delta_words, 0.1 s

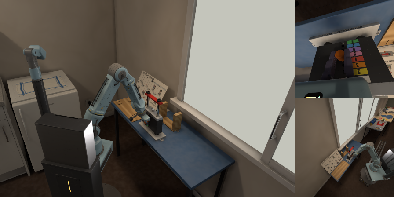R 9 998 1353, 27 94 18, -55 0 84, 20. Base. Camera 1108, 2 50 86, 100 -3 0

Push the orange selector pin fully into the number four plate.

R right 4 up 2 away 3 tipaway 3 tipright 4 close 8 B500500500
